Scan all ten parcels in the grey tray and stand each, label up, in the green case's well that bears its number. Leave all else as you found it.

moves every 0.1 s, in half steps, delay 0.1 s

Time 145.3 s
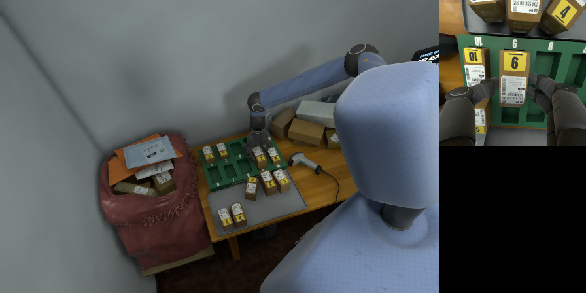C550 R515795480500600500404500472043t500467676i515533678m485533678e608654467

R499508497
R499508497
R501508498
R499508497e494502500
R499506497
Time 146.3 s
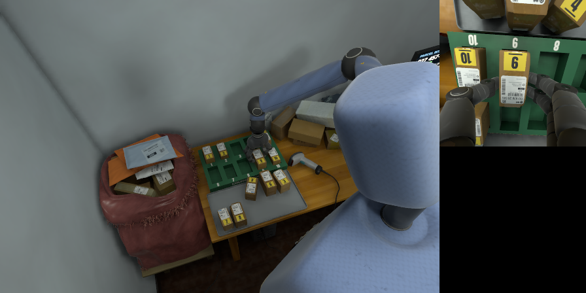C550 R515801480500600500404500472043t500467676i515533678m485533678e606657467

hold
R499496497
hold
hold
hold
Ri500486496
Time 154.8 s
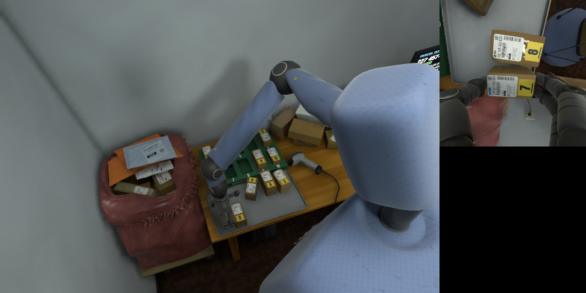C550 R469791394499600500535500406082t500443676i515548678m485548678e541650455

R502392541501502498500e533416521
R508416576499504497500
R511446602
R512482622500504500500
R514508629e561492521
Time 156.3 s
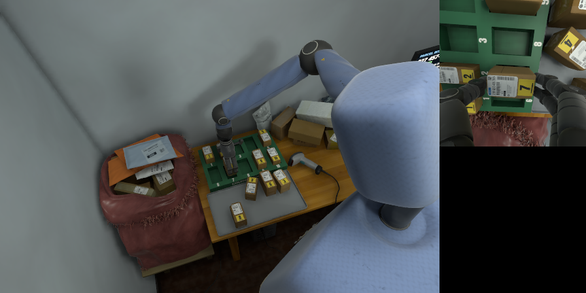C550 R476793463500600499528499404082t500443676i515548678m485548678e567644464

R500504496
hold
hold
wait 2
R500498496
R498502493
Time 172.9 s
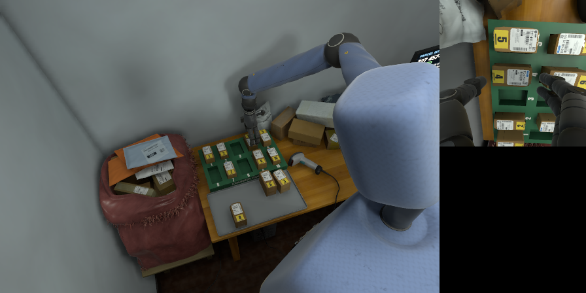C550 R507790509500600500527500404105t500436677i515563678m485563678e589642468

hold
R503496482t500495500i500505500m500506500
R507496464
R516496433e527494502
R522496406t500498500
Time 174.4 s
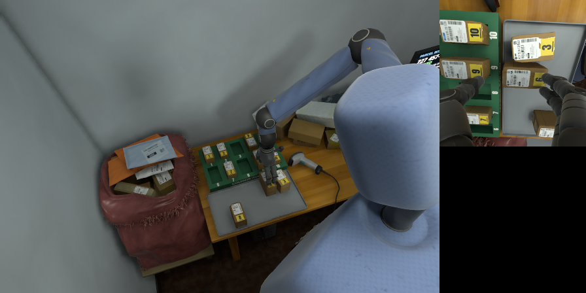C550 R523789443499600501527501404115t500430677i515568678m485568678e609641468

R504498478
R503498486
R501498492
R500498494
hold
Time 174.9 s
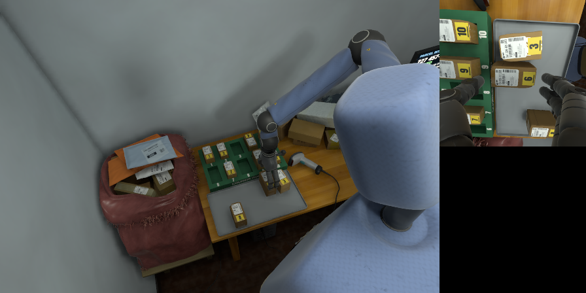C550 R524789440499600500527500404115t500430677i515568678m485568678e609641468

hold
hold
R501502498
R501508496
R502518494499498497500
R502526494
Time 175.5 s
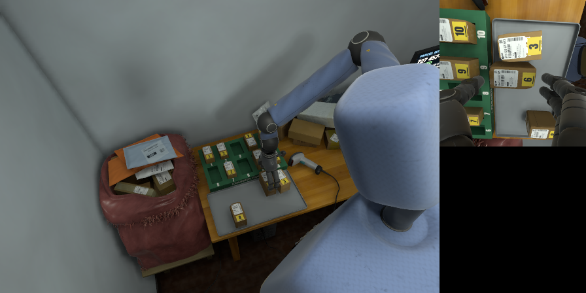C550 R524791440500600500528500404115t500430677i515568678m485568678e608643468

R501532498e494520500
R501532498e492518499
R499524497
R500516496
hold
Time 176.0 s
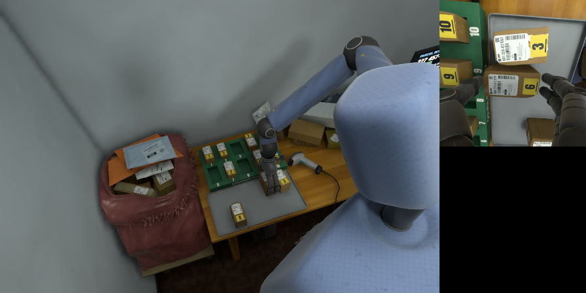C550 R524799440501600499528499404115t500430677i515568678m485568678e606647468

R501500498
hold
R499498497
Rt500506500i500497500m500497500
Ri500496500m500496500
Ri500496500m500496500
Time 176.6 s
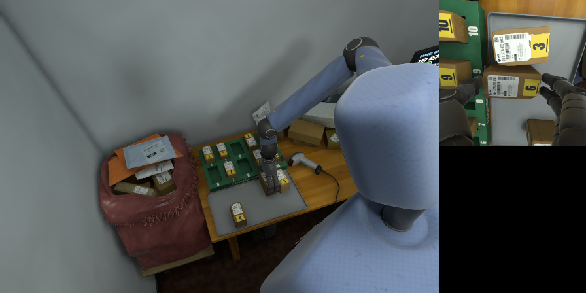C550 R524799440501600499528499404109t500434677i515566678m485566678e606647468

Rt500498500i500496500m500496500
Ri500496500m500496500
Ri500495500m500496500
Ri500495500m500496500
Ri500495500m500496500
Ri500501500m500496500
Ri500501500m500495500
Rt500504500i500499500m500499500
Rt500511500i500493500m500495500
Rt500518500i500488500m500490500
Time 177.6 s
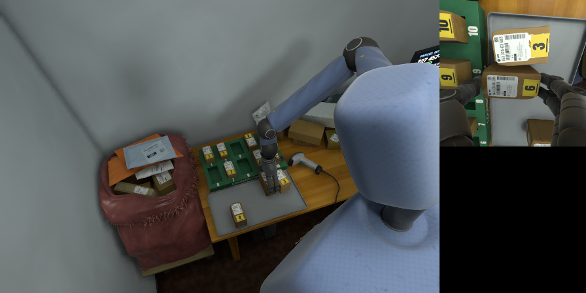C550 R524799440501600499528499404101t500435676i515558678m485558678e606647468

Rt500521500i500485500m500485500
Rm500484499
Rt500521499i500483499m500483499
R499494497
R499482497i500484499
R497464497
R487436501
R471416504
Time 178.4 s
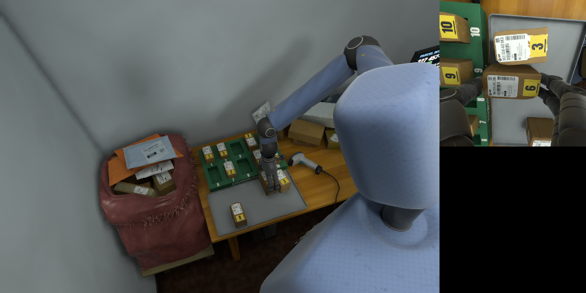C550 R524794440501600500528499404099t500436676i515557678m485557678e607643468

R439420514e463450503
R409438521
R386460530
R377476531
R379484532e400498493
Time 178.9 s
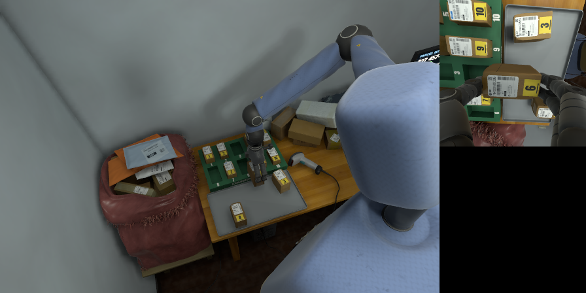C550 R503779445501600499528499404099t500436676i515557678m485557678e589636468

R379484532e397496489
R380482530
R380482530
R382492531
R391504530
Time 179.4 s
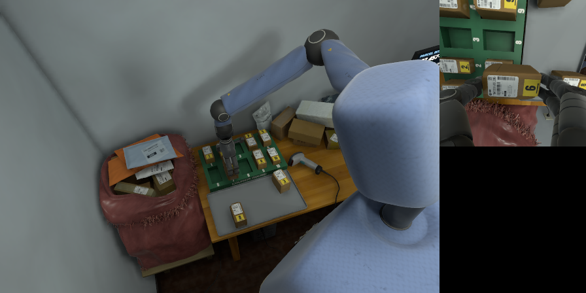C550 R472776454501600499528498404099t500436676i515557678m485557678e562636463

R415528522
R441550514
R474548507e467536486
R491530501
R501514498
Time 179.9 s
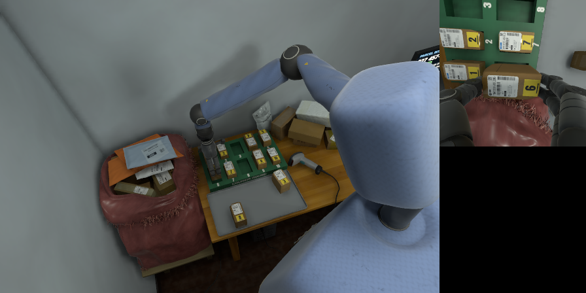C550 R455785459501600499528498404099t500436676i515557678m485557678e548644458

R501508496
R501504498
R499502497502500501500
hold
hold
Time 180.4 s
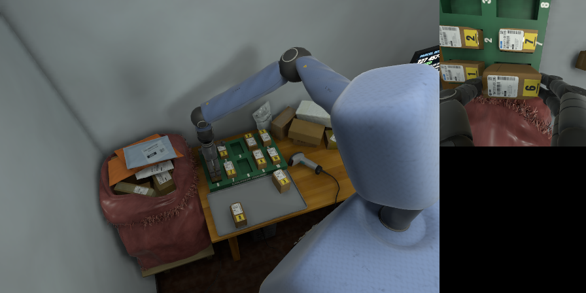C550 R455788459500600500528500404099t500436676i515557678m485557678e548645458

hold
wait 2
R501498496
R503500493
R503504493
R500506494
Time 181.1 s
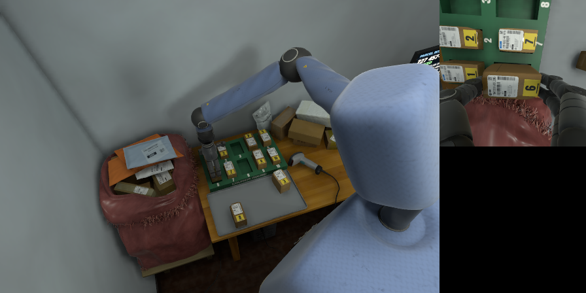C550 R455788458500600500528500404099t500436676i515557678m485557678e549646458

R499506497
R499506497
R501506498
R501508498
R499506497
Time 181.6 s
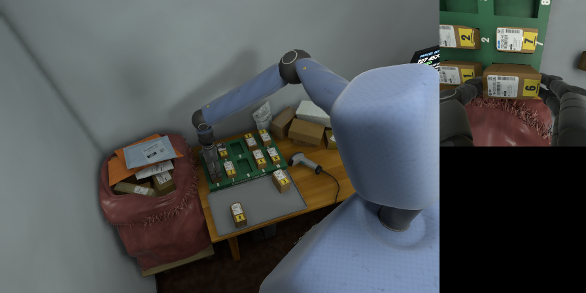C550 R455791458500600500528500404099t500436676i515557678m485557678e548648458

R499506497
R499506497
R501508498
R499508497
R499508497
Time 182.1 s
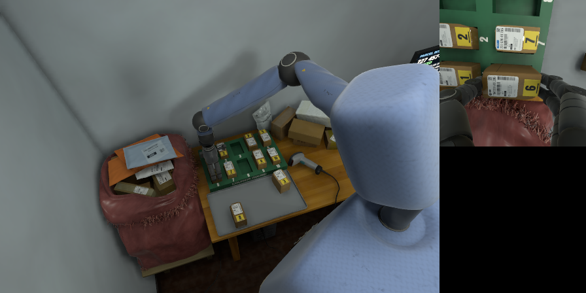C550 R455794458500600500528500404099t500436676i515557678m485557678e548650458

R500508496
R501508496
R501506498
R499506497
R499506497
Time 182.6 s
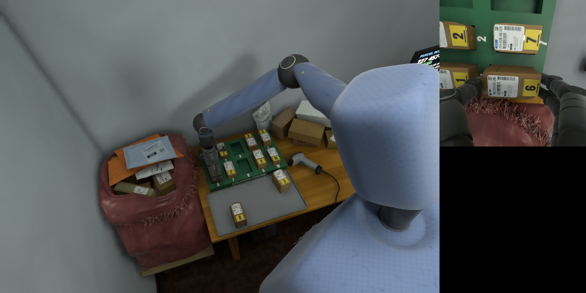C550 R455797458500600500528500404099t500436676i515557678m485557678e547652457

R499508497
R501504498
hold
R501496498
hold
hold
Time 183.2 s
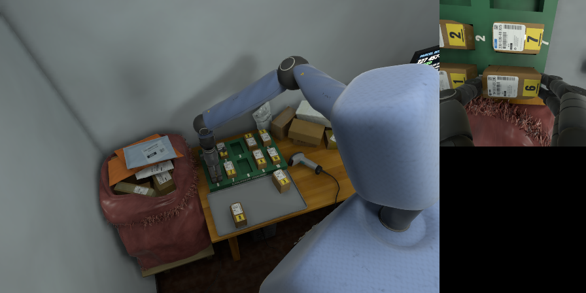C550 R455798458500600500528500404099t500436676i515557678m485557678e547653457

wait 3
R499498497t500511501i500492500m500492500
Rt500499500i500499500m500499500
Rt500499500i500501500m500501500
Rt500498500i500503500m500503500
Rt500497500i500504500m500504500
Rt500496500i500507500m500507500
Rt500499500i500505500m500505500
Rt500501500
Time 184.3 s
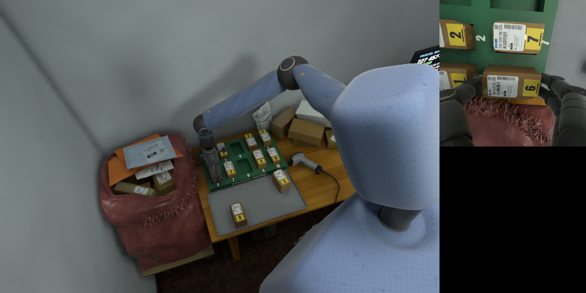C550 R455798458500600500528500404111t500430676i515564678m485564678e547653457

Rt500502500
Rt500502500
R501488496
R500474496
R500446494
R502418488
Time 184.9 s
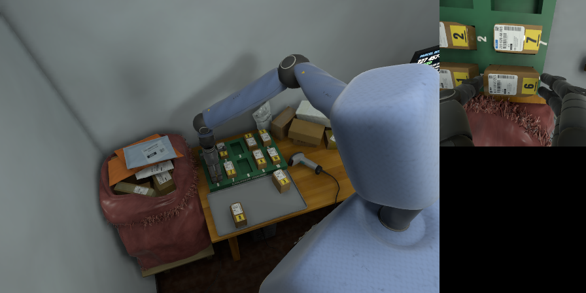C550 R455793458500600500528500404110t500432676i515565678m485565678e548649458

R513406471t500501501
R529420440t500501500e529450513
R539452412e528470510
R548490394e522500508
R554522384e521522506
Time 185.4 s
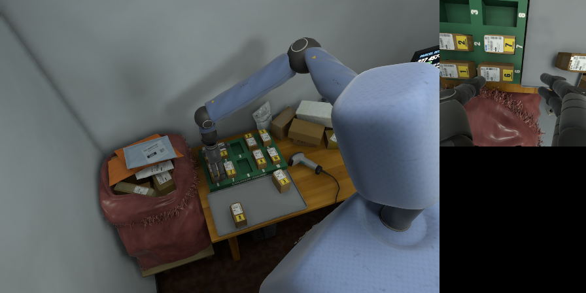C550 R463778442500600501528501404109t500433676i515565678m485565678e556639462

R555534382e516536504
R552534383e506534500
R556542380e501544498
R553534387e501538498
R551534391e494544493
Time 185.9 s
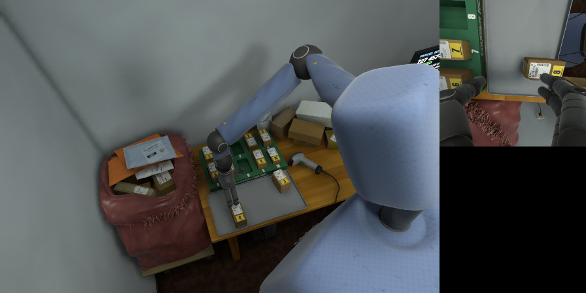C550 R478788412500600501528501404109t500433676i515565678m485565678e558648461

R538524414e493532495
R525516445
R512508473
R506502485
R504500489
